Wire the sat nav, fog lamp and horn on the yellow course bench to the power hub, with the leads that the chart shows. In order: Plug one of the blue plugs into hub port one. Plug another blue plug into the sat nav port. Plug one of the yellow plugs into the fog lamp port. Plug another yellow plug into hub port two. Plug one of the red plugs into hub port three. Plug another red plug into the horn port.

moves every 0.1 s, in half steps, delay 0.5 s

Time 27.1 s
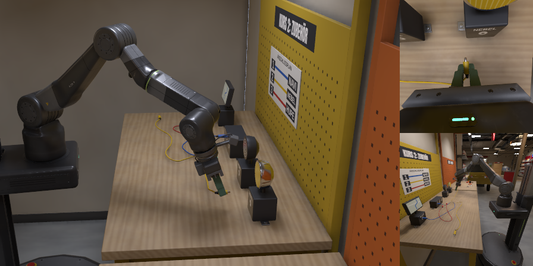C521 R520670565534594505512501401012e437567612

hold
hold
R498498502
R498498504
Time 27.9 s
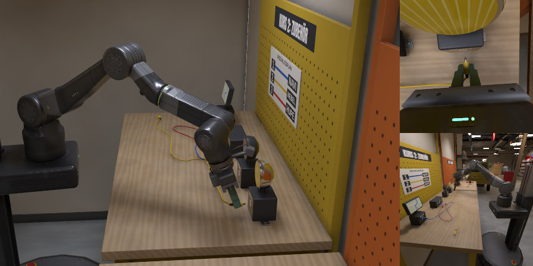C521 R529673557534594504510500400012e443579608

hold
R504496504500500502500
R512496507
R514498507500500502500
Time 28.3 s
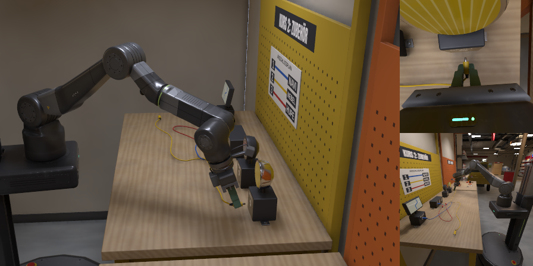C521 R529674557534594504510500400012e443578608

R514498505
R514498503
R512498503
R514498503
R518498503
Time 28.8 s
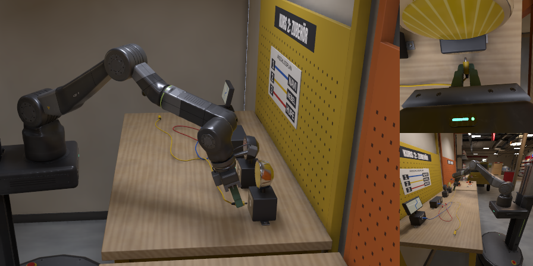C521 R531673558533594504510500400012e444580609

R520500503
R524500504
hold
hold
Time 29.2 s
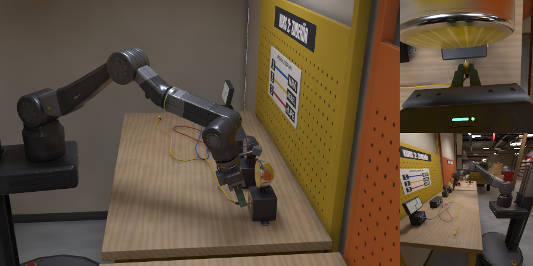C521 R533673558532595504510501400012e445582609

R506498500
R496498500
R494498502
R496498502
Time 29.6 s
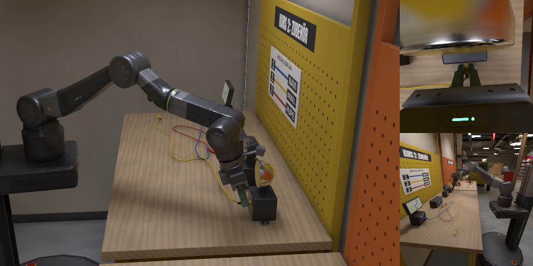C521 R535673558531595504510501400012e447585609

hold
hold
R496498502500500500518
hold
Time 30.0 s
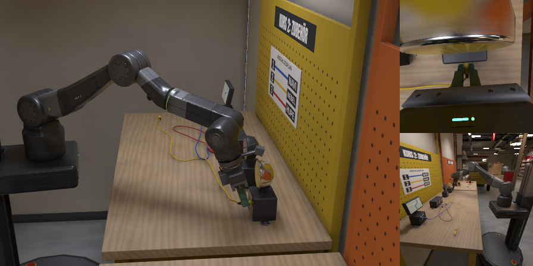C521 R535673559532595504510500400012e446584609

hold
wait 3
R494490504
R484474507
R468460530500498500500
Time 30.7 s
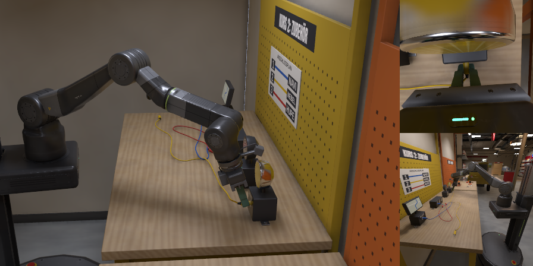C521 R535674559533594504510500400019e446583609

R452454563500496500500
R444458593498492500500
R445472611500486500500
R450486619500480502500
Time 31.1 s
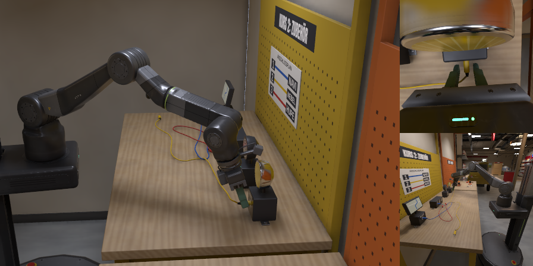C521 R533672559533594504510500400030e446582609

R454496621500474502500
R456498625502468500500
R456500623502466500500
R456500623500466500500
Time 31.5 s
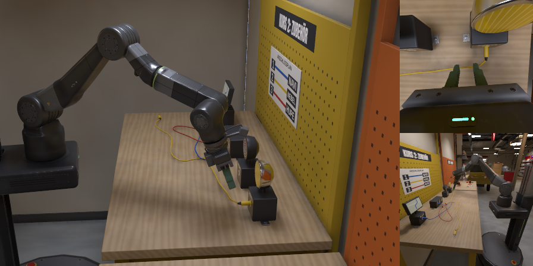C521 R523664574533594504514500401030e438566617

R458500624500468500500
R458500624502468500500
R456500623502466500500
R456500623500466500500
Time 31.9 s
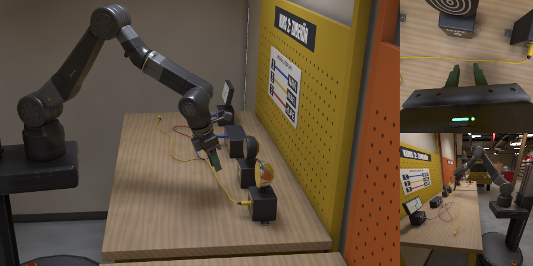C521 R513663601531594511535500406030e430553630

R456500623500468500500
R456500623502468500500
R454500621502468500500
R454500621500468500500
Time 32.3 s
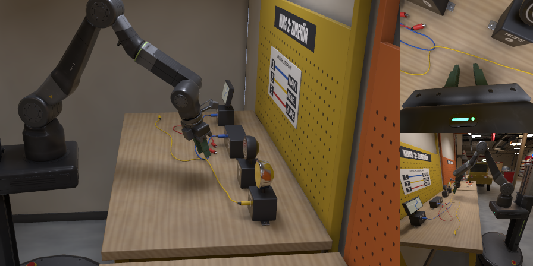C521 R504663628527594519557500418030e424546641

R456500621502466500500
R456500621502466502500
R456500621502468500500
R454500621502468500500
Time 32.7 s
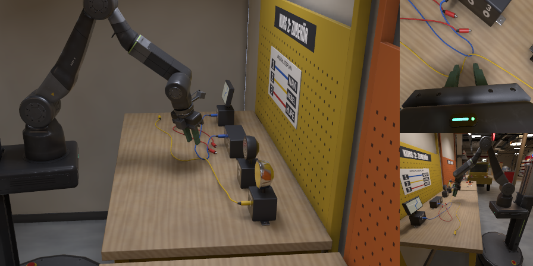C521 R494664656522594525576500435030e419541653

R454500619500468500500
R456500619500468500500
R456500619502466500500
R456500619502466500500
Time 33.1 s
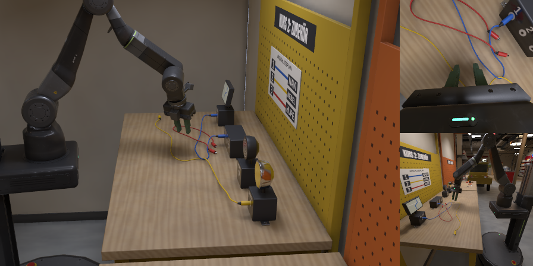C521 R483664686514594530591500459030e413539667

R456500619502468500500
R454500619502468500500
R456500619502470500500
R456504617502476500500
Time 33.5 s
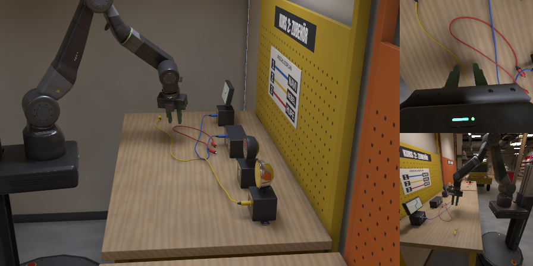C521 R474665710507594532598500480030e410539676

R458510614502482500500
R463514600502488500500
R471518580502494500500
R478520555
